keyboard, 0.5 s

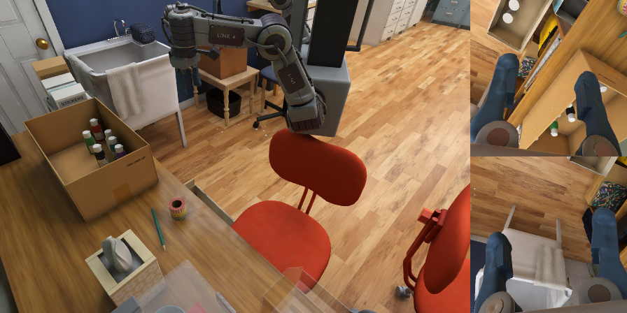R -72 302 1233, 0 100 0, -21 0 -98, 72. L -129 367 726, 5 100 -3, -50 -1 -87, 51. Base. Camera 691, 0 66 75, 100 0 0

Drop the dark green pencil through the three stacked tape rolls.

L> a28 f63 s96 k1 e9 l1 x19
